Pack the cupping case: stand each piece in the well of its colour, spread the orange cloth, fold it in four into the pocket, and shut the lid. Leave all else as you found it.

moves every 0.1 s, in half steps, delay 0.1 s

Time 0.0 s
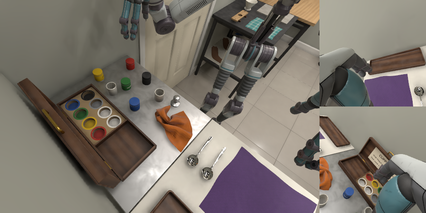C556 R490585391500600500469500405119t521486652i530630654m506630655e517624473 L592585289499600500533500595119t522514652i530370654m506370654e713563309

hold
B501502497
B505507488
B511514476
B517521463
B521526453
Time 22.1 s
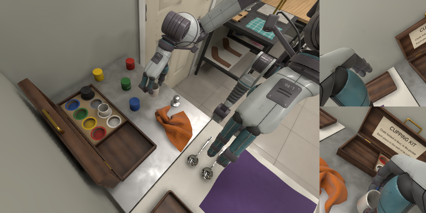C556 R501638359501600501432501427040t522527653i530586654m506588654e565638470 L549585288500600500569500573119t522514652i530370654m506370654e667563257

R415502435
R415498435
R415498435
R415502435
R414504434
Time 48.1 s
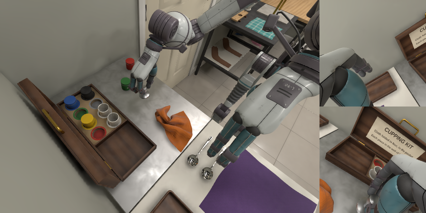C556 R491636359501600500432501427020t522537653i530575654m506579655e558634466 L549584289499600500569500573119t522514652i530370654m506370654e667563257

R388498490
R391498490
R391498490
R391498490
R389500491
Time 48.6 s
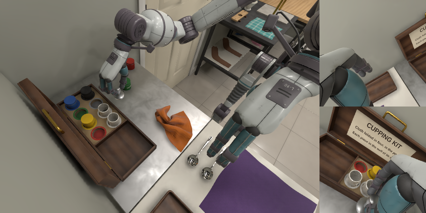C556 R463636356501600500432501427020t522537653i530575654m506579655e546626457 L549585289500600500569500573119t522514652i530370654m506370654e667563257

R389502491
R403516491
R427532493
R456548495
R478550498
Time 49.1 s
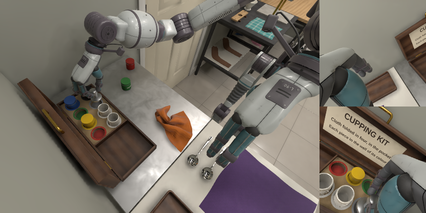C556 R441642354501600500432501427020t522537653i530575654m506579655e538619447 L549585288500600500569500573119t522514652i530370654m506370654e667563257

R495538498
R500518500t502520494i500490496m500490495
R502504499
hold
hold
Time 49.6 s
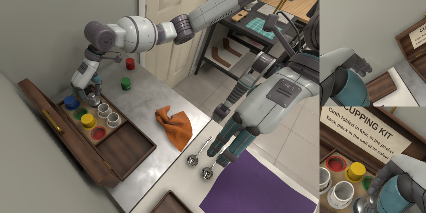C556 R440647354500600500432500427020t522537653i531575654m505579654e539620447 L549584289499600500569500573119t522514652i530370654m506370654e667563257

hold
R504500500
R506504499
R508508498
R503508498
R502508499
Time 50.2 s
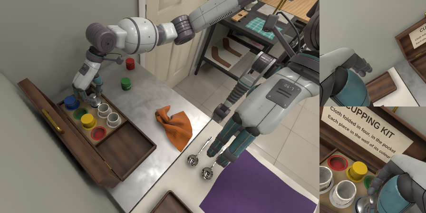C556 R441649354500600500432500427020t522537653i531575654m505579654e540621447 L549585289500600500569500573119t522514652i530370654m506370654e667563257

R501510502
R501510502
R501510502
R500508500
R500510500
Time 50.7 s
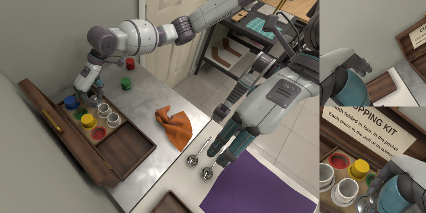C556 R441652354500600500432500427020t522537653i531575654m505579654e541622447 L549585289500600500569500573119t522514652i530370654m506370654e667563257

R500510500
R501508502
hold
R501502502
hold
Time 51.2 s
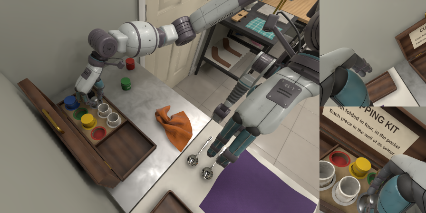C556 R442654354500600500432500427020t522537653i531575653m505578654e542623447 L549585289499600500569500573119t522514652i530370654m506370654e667563257

hold
R500500500t500517495i499492498m501493497
R501502502t500507498i499497499m501497499
Rt500499500i500501500m500501500
R501500502
R502500503t500499500
R502496503t500499500i500501500m500500499
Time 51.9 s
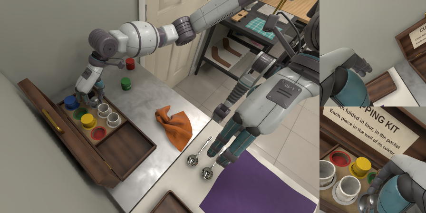C556 R442654354500600500432500427023t523535653i531577654m505580654e542623448 L549585288500600500569500573119t522514652i530370654m506370654e667563257

R502478503t500497500i500502500m500501500e498498497
R506458506t500494500i500507500m500506500
R524446523t499491500i499513500m501510500
R547452547t499490500i499515500m501513500
R566472564t499489500i499513500m501511500
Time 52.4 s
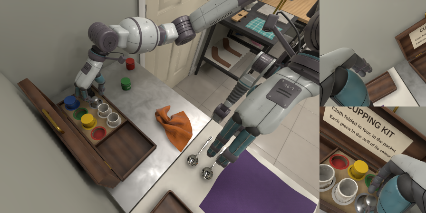C556 R445646358500600500432500427039t522528653i530587654m505588654e543623453 L549585288499600500569500573119t522514652i530370654m506370654e667563257

R574486573t500491500i500509500m500508500
R577498576t500494500
R576500577
R576504574
R572508570e556516574
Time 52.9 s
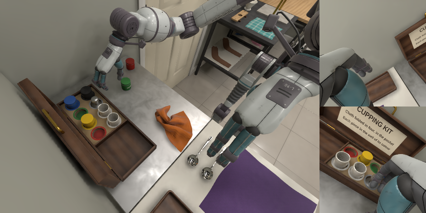C556 R463643376499600500432499427060t521518653i530598654m505598654e555628476 L549585289499600500569500573119t522514652i530370654m506370654e667563257

R550522552
R527532528
R510528510
hold
hold
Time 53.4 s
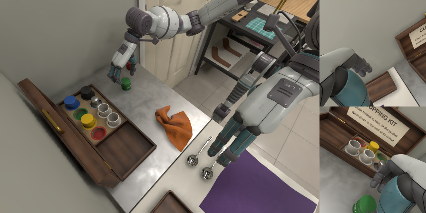C556 R472649385500600500432500427060t521518653i530598654m505598654e562631484 L549585289499600500569500573119t522514652i530370654m506370654e668563257

hold
hold
R502516499t500505500i500497500m500497500
R502532499500498500500t500507500i500495500m500496500
R503542501m500496500
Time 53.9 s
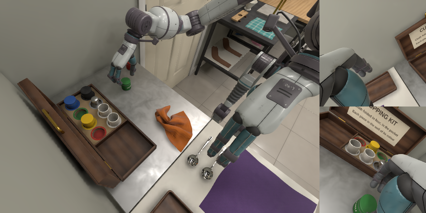C556 R473650385500600500432500427057t521520653i530597654m505597654e563632484 L549584289499600500569500573119t522514652i530370654m506370654e667563257

R501534502t500504500i500496500m500496500
R503522501t500503500i500496500m500496500
Rt500503500m500496500
Rt500503500i500497500m500496500
Rt500504500i500497501m500496501
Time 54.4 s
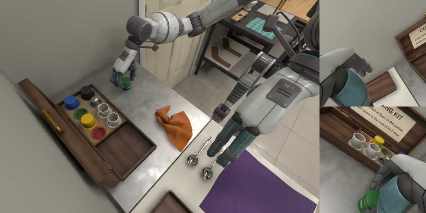C556 R473656385500600500432500426044t522526653i530590654m505591654e565633484 L549584289499600500569500573119t522514652i530370654m506370654e667563257

Rt500499500i500497501m500501500
Ri500496500
Rt500501500i500499500m500498500
R500498500t500508499i500497499m500496500
R500476500t501514498i500495499m501494499
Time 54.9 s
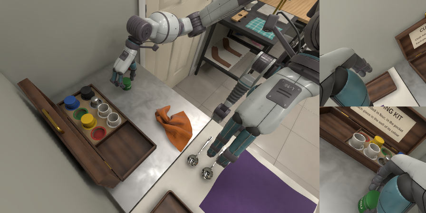C556 R473656385500600500432500426043t522525653i530587655m505590655e565633484 L549585289500600500569500573119t522514652i530370654m506370654e667563257

R497450499t501516497i500492498m501495498
R493418495m501494498
R487406485i499492498m500493498
R462422462
R439454438e435478426
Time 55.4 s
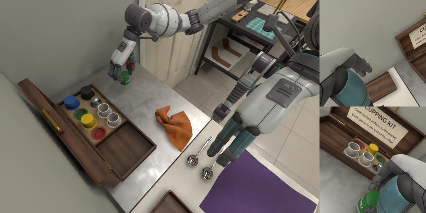C556 R471640384500600500432500426039t522528653i530587654m506589655e556627481 L549584289499600500569500573119t522514652i530370654m506370654e667563257

R424482423
R420494419
R420500419
R422500420
R422500420
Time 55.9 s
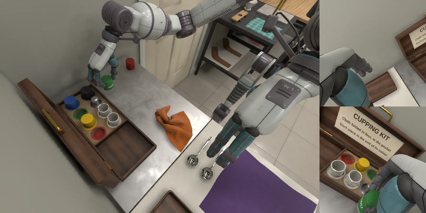C556 R452636364501600501433501426039t522528653i530587654m505589655e541621457 L549585288500600500569500573119t522514652i530370654m506370654e667563257

R421500418
R420504419
R423510422
R437526434
R456542451
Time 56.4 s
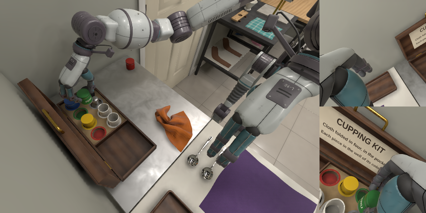C556 R432637344501600501433501426039t522528653i530587654m505589655e532610433 L549585288500600500569500573119t522514652i530370654m506370654e667563257

R475554475
R490550490
R497534499
R500514500498500501500
hold
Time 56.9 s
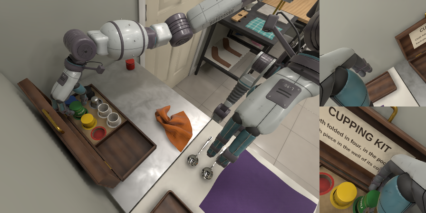C556 R428647339500600500432501426039t522528653i530587654m505589655e532610428 L549585289500600500569500573119t522514652i530370654m506370654e667563257

hold
R502502499
hold
hold
R500504500
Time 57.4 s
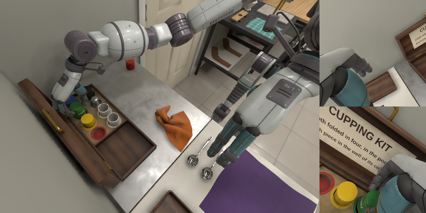C556 R428647339500600500432500426039t522528653i530587654m505589655e532610428 L549585289500600500569500573119t522514652i530370654m506370654e667563257

R500508500
R502512499
R502512499
R500512500
R500512500
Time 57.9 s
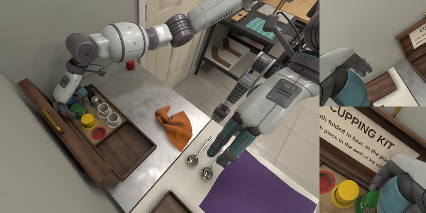C556 R428650339500600500432500426039t522528653i530587654m505589655e533611428 L549585289500600500569500573119t522514652i530370654m506370654e667563257

R500512500t499514497i500492499
R500512500
R500512500
R500512500
R501512502
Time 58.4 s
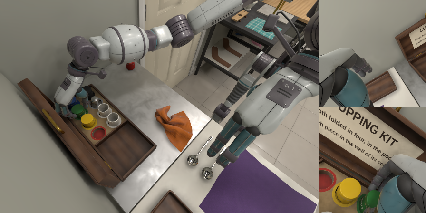C556 R428653339500600500433500426039t521528653i530586655m505589655e533612427 L549585289499600500569500573119t522514652i530370654m506370654e667563257

R499510503
R500506500
R500506500
R500500500
Rt502514497i500493498
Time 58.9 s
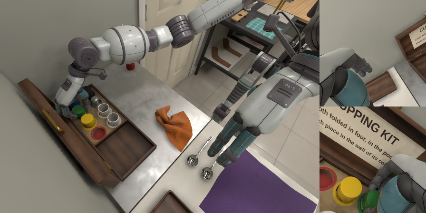C556 R428653339500600500432500426039t521528653i530586655m505589655e533612428 L549585289499600500569500573119t522514652i530370654m506370654e667563257

hold
hold
hold
hold
Rt500508499i500496499m500496499
R501500502t500501500i500499500m500499500
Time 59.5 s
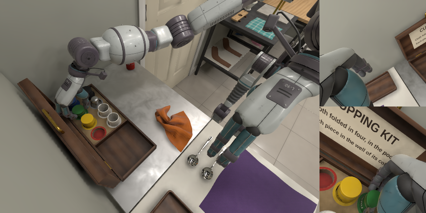C556 R428653339500600500432500426040t522528653i531586654m505589655e533612428 L549585289499600500569500573119t522514652i530370654m506370654e667563257

Rt500499500i500501500m500501500
R502500503
Rt500499500i500501500m500501500
R501496502i500501500m500501500
R501474502500502500500t500495500i500505500m500505500
R505452509500504500500t500492500i499511500m501509500
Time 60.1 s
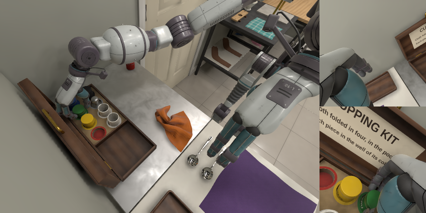C556 R428653339500600500432500426044t522526653i531588654m505592655e533612429 L549585289499600500569500573119t522514652i530370654m506370654e667563257

R520446535500504500500i499509500m501507500
R538462568500506500500m500503500
R551480593500506500500
R554490600500506500500m500499500
R555498602501506497500
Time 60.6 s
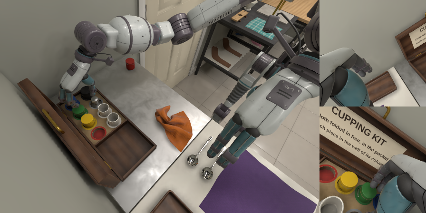C556 R436643354499600500429499430060t521518653i530598654m505599655e538618448 L549585289499600500569500573119t522514652i530370654m506370654e667563257

R557502601501506497500
R557500601501506497500
R557500601
R558500603501504497500
R558500603501506497500
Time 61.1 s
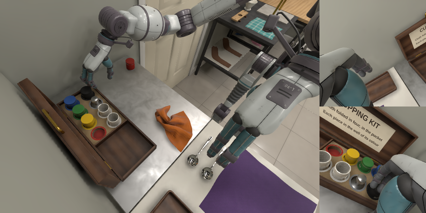C556 R450643379499600500426499433060t522518653i530598654m506598655e549624474 L549585288499600500569500573119t522514652i530370654m506370654e667563257

R558500603501506497500e558510591
R557500601502506499500e562510585
R557502601502506499500e565508583
R555500602502506499500e568504579
R555502602501506497500e571504572
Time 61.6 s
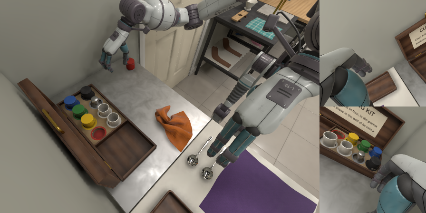C556 R465643405499600500422499437060t522518653i530598654m506598655e565626497 L549585289499600500569500573119t522514652i530370654m506370654e667564257

R552506597501506497500e572504563
R540524571e560508542
R523534540
R507528517
R500514504
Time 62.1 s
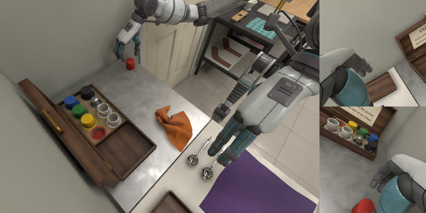C556 R474647422500600500420500440060t522518653i530598654m506598655e579628506 L550584289499600500569500573119t522514652i530370654m506370654e668563257

hold
hold
hold
hold
R502518499t500502500i500499500m500498500
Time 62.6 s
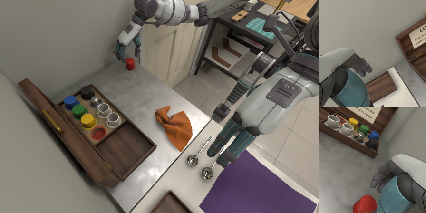C556 R474648423500600500420500440060t522518653i530598654m506598655e579628506 L549584289499600500569500573119t522514652i530370654m506370654e667563257

R503534501t500505500i500495500m500494500
R504544502t500505500
R504536502t500505500i500495500m500494500
R503522501t500504500i500495500m500494500
Rt500504500m500494500
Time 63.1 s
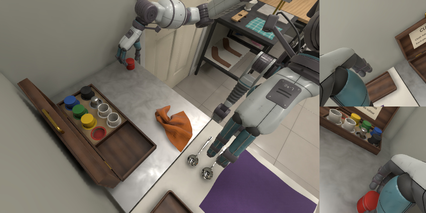C556 R475656423501600500420501440048t522523653i530592654m506592655e582630506 L549585289499600500569500573119t522514652i530370654m506370654e667563257

Rt500504500i500496500m500494500
Rt500499499i500496500m500499499
Ri500496500m500500499
Rt499500500i500496500
Ri500496500
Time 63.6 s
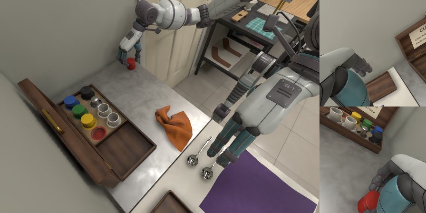C556 R475656423500600500420500440044t522523653i530586654m506588654e582630506 L549585289499600500569500573119t522514652i530370654m506370654e667563257

R500496500i501500500
R500478500t501507499i500498499m500498499
R499452498501498502500t501512498i500495498m500497499
R498422492501496502500t501514497i499492498m500496499
R496408481500496500500t501512498i500492499m500495500
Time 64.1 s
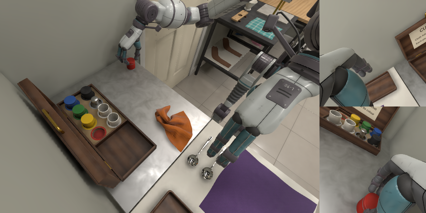C556 R475650422500600500421500439033t522531652i530582653m506586653e579628507 L549584289499600500569500573119t522514652i530370654m506370654e667563257

R489422451499496498500m500496500
R485456437499496498500t499494502i500505502m500500501
R489486456t499496502i500503502m500498501
Rt499498502i500500502m500497501
R501500502i500496500m500496500
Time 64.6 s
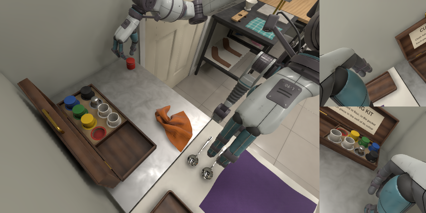C556 R472637413500600500422500437027t522534653i530580655m506582654e568624503 L549585288500600500569500573119t522514652i530370654m506370654e667563257

Rt500504500i500494500m500495500
Rt500499500i500504500m500501500 L501500502
R502512512500498500500t500495500i500508500m500506500
R507522528500496500500t499491500i500512500m500510500
R509534541500494500500t500489500i500512500m500511500
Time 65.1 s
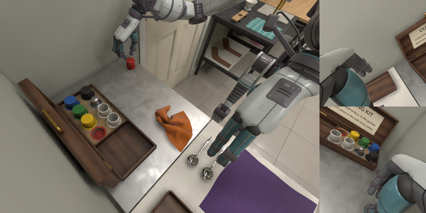C556 R473638414500600500423500436028t522534653i530581655m506582654e571624505 L549585288499600500569500573119t522514652i530370654m506370654e667563257

R510538545500492500500t500488500i500512500m500511500
R506542535500494500500t500489500i500511500m500511500
R505540520
R502526508
hold
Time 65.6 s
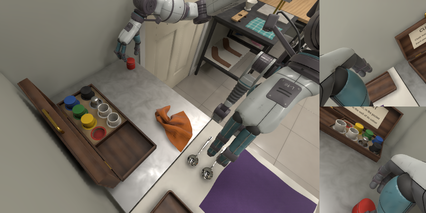C556 R475648423500600500426500433058t521519653i530597655m506598654e578626508 L549585289499600500569500573119t522514652i530370654m506370654e667563257

hold
hold
R500500500
R500508500t500505500i500497500m500497500
R501524502t500506500i500495500m500495500
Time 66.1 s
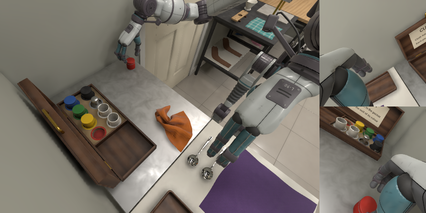C556 R475648423500600500426500433059t521518653i530598655m506598654e578626508 L549585289499600500569500573119t522514652i530370654m506370654e667563257

R503536505t500506500i500495500m500495500
R504542507t500504500i500495500m500495500
R503534505t500503500i500494500m500495500
Rt500503500i500494500m500495500
R500504500t500503500i500494500m500495500
